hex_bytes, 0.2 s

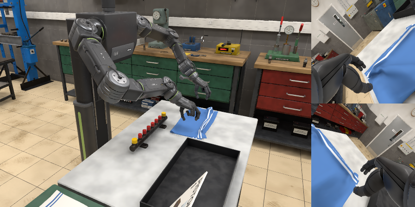R 167 513 1019, 17 99 -2, 97 -17 -16, 44, tips 13 11 104, 20 68 105, 5 68 106, -8 34 55, -18 33 50. L 275 513 1291, 12 99 -9, -83 15 53, 44, tips 13 -11 104, 20 -68 106, 6 -68 105, -8 -34 55, -18 -33 50. Base. Camera 603, 0 40 92, 100 -1 0

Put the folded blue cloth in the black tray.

8706AD7FD8FC7CC93472D8008008008008008008008008008008008008008008008119538AF6F77E175074D800800800800800800800800800800800800800800800800800800
